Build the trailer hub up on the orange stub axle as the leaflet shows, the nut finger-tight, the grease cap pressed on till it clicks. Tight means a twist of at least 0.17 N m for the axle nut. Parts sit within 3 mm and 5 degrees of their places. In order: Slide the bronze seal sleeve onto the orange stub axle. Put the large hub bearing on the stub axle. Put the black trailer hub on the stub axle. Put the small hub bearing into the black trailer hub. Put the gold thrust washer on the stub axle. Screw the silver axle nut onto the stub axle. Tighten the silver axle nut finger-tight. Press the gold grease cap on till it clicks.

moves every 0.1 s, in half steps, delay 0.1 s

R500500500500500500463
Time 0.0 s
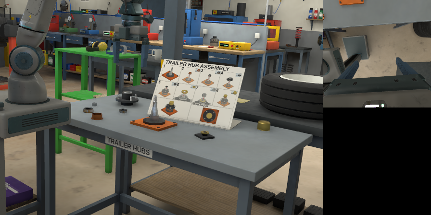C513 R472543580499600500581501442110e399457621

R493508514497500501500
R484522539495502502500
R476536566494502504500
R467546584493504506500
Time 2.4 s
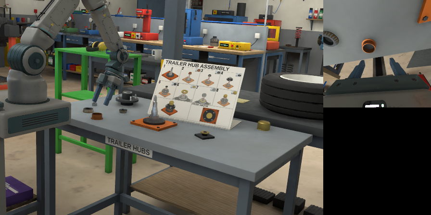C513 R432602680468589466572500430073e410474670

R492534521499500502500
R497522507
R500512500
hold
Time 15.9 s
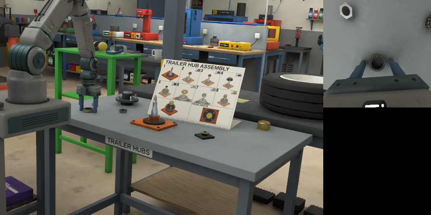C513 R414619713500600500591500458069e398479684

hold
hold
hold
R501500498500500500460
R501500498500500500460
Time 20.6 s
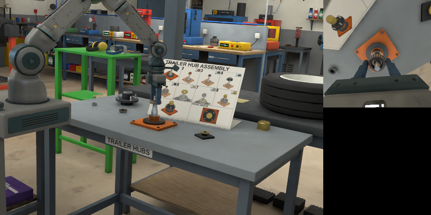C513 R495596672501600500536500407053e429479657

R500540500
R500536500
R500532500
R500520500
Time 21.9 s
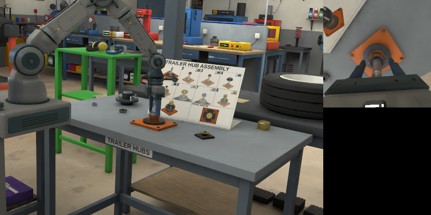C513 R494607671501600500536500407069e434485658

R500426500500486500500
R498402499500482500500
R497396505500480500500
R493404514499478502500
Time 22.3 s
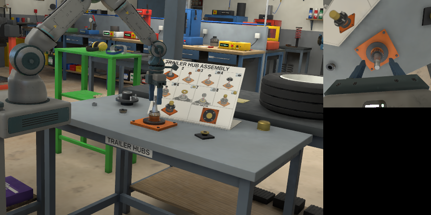C513 R494591672501600501545500411069e428478655

R486426535499478502513
R478454556500478500500
R469482576500478500500
R463502593500478500500
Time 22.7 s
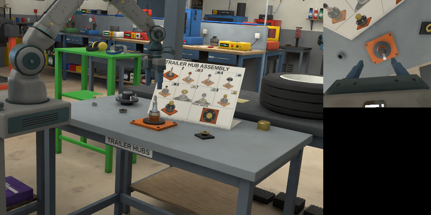C513 R491578680500600501559500419082e421472654

R460512603500478500500
R459516606500478500500
R459516606500478500500
R459518606500478500500
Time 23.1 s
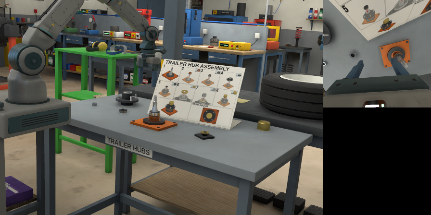C513 R483580700500600500571500429082e418474661

R459516606500478500500
R459516605500478500500
R459516605500478500500
R459518605500478500500
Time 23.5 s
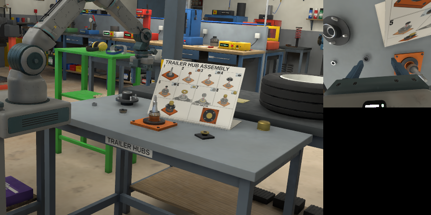C513 R474584721500600500581500441082e417478671

R459518606500478500500
R459516606500478500500
R459516605501480498500
R459516605503480499500
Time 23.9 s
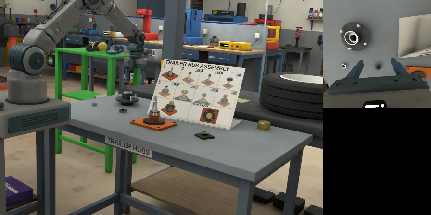C513 R466587743500600500589500454082e416486681

R458520602502480501500
R462526595500480500500
R470532577500484500500
R481532551500488500500
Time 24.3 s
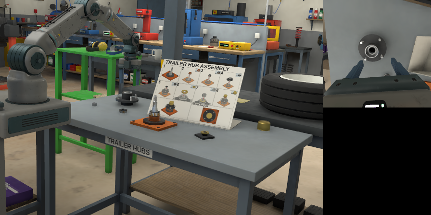C513 R458592763500600500594500467082e414498692

R491528524
R497520507
R499512502
hold
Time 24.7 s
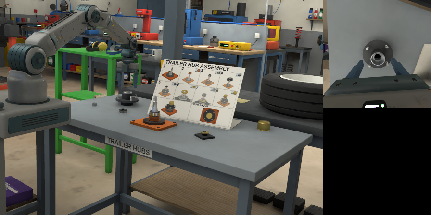C513 R456597768500600500596500470082e414505697

hold
hold
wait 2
R503524495
R503548493500502500490
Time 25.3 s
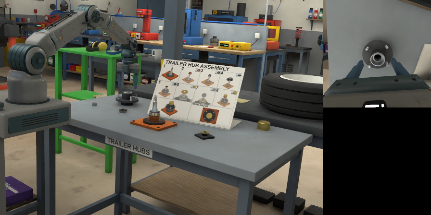C513 R456597768500600500595500470082e414505697

R502562492500504500500
R501554498
R498532499
R500512500
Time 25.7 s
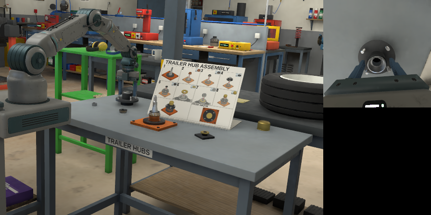C513 R456608766500600500595500468072e415509699

hold
R500500500500500500460
R500500500500500500460
R500500500500500500460
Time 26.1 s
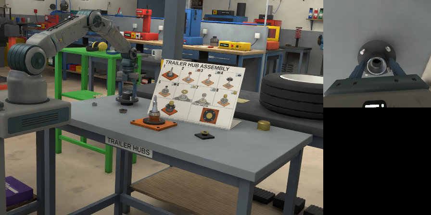C513 R456609766500600500595500468057e416510699

R501500498500498500490
R501500498500498500490
R501500498500500500490
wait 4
R494474484500504500500e485468490
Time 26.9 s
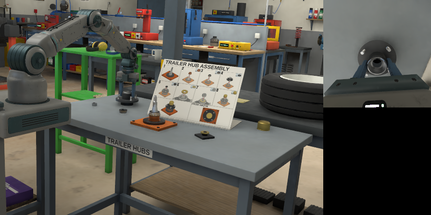C513 R456609766500600500595500469056e416510699

R488448465500506500500
R492416441503510499500
R503396419503510499500
R521408404501512498500
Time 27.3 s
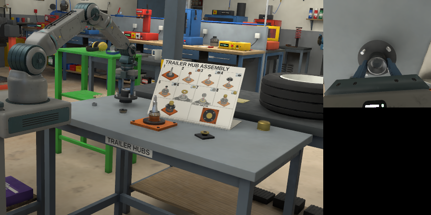C513 R454602760500600500594500465056e413500695

R530426399500510500500
R541444395500510500500
R549450392500510500500
R554456391500510500500
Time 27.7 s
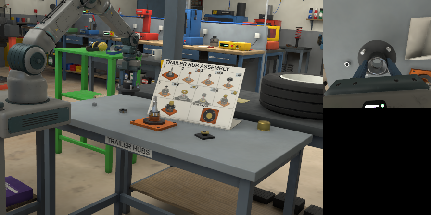C513 R460589741500600500591500459056e412484681

R553460392500510500500
R552460394500510500500
R552460394500510500500
R551460391500510500500
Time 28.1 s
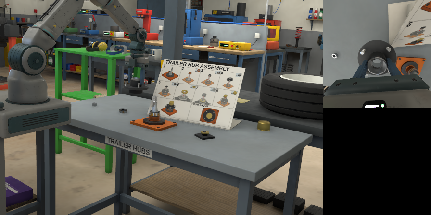C513 R471582719500600500588500452056e415476669

R551462391500510500500
R551460391500510500500
R552460394501510498500
R552462394499510497500
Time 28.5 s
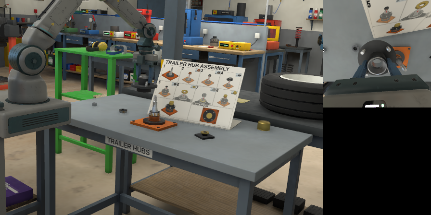C513 R482576697499600501584501446056e417471658

R549464397498508499500
R542476411500508500500
R532492431500506500500
R519524460500504500500
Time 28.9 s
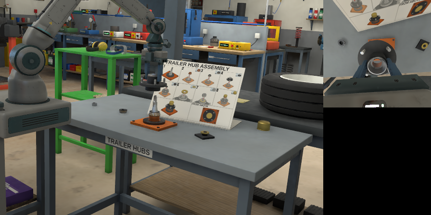C513 R492571677500600500581500441056e419469650

R509550482
R500560496
R499546497
R498526499
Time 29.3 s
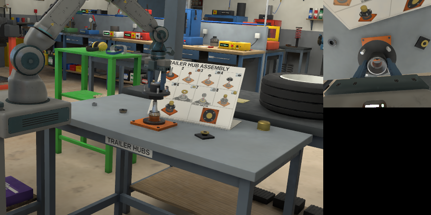C513 R495581672500600500580500440056e424473650

R498512499
hold
hold
hold
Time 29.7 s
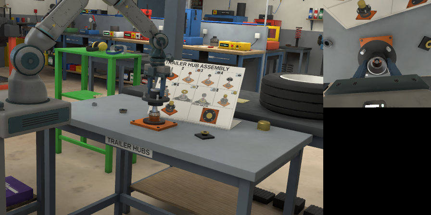C513 R495586672500600500580500440056e426475651

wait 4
R498490499
hold
hold
R496506498
R497524496
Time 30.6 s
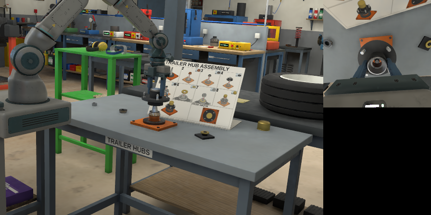C513 R495586672500600500580500440056e426475651

R497540496
R500540500
R497530501
R498518499
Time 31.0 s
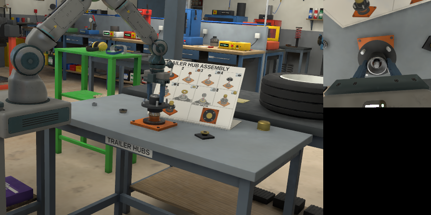C513 R494594671500600500580500440056e430478652

R499510497
R498508499
R498502499
R500496500
